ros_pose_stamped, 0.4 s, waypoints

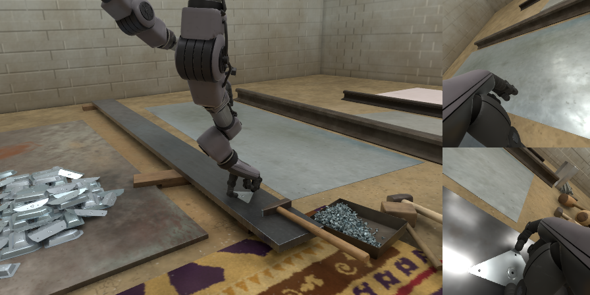R 264 -205 65, 0 0 -100, 62 -79 0, 32, tips 14 14 110, 24 78 111, 5 45 64, -12 43 56, -28 40 51. L 621 -44 274, 0 0 -100, -100 0 0, 96, tips 15 12 123, 26 -105 124, 5 -106 125, -16 -106 122, -40 -102 103. Base. Camera -692 -436 549, 91 29 -31, 29 -96 -4
right_pose: {position: {x: 0.2645, y: -0.2049, z: 0.0653}, orientation: {x: 0.946, y: 0.325, z: -0.001, w: 0.002}}
right_gripper: {position: 0.0322}
right_thumb: {thumb_x: 0.0142, thumb_y: 0.0142, thumb_z: 0.1101}
right_index: {index_x: 0.0237, index_y: 0.0782, index_z: 0.1106}
right_middle: {middle_x: 0.0050, middle_y: 0.0446, middle_z: 0.0638}
right_ring: {ring_x: -0.0118, ring_y: 0.0430, ring_z: 0.0560}
right_little: {little_x: -0.0278, little_y: 0.0404, little_z: 0.0509}
left_pose: {position: {x: 0.6210, y: -0.0442, z: 0.2742}, orientation: {x: -0.707, y: 0.707, z: 0.000, w: 0.000}}
left_gripper: {position: 0.0960}
left_thumb: {thumb_x: 0.0150, thumb_y: 0.0120, thumb_z: 0.1231}
left_index: {index_x: 0.0259, index_y: -0.1054, index_z: 0.1244}
left_middle: {middle_x: 0.0050, middle_y: -0.1062, middle_z: 0.1253}
left_ring: {ring_x: -0.0161, ring_y: -0.1063, ring_z: 0.1217}
left_little: {little_x: -0.0397, little_y: -0.1020, little_z: 0.1032}
base: {forward: 0.0000, left: 0.0000, turn_left: 0.000}

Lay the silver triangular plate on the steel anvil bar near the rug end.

right_pose: {position: {x: 0.2650, y: -0.2050, z: 0.0605}, orientation: {x: 0.946, y: 0.325, z: 0.000, w: 0.002}}
right_gripper: {position: 0.0172}
right_thumb: {thumb_x: 0.0156, thumb_y: 0.0241, thumb_z: 0.1081}
right_index: {index_x: 0.0227, index_y: 0.0688, index_z: 0.1076}
right_middle: {middle_x: 0.0050, middle_y: 0.0447, middle_z: 0.0637}
right_ring: {ring_x: -0.0116, ring_y: 0.0430, ring_z: 0.0560}
right_little: {little_x: -0.0276, little_y: 0.0405, little_z: 0.0509}
left_pose: {position: {x: 0.6211, y: -0.0451, z: 0.2747}, orientation: {x: -0.707, y: 0.707, z: 0.000, w: 0.000}}
